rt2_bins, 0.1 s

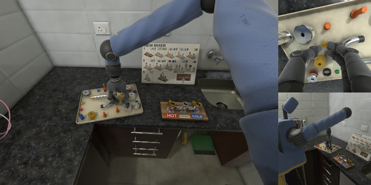R 675 66 31, 0 0 -100, 14 99 0, 13, tips 0 -18 176, 15 17 178, -15 17 178. Base. Head -6 44. Camera 139 -11 619, 71 -7 -70, -10 -99 0

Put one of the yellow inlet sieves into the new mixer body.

0 127 128 128 128 128 128 233 128 128 128 128 128 128 128 128 128 128 128 128 128 128
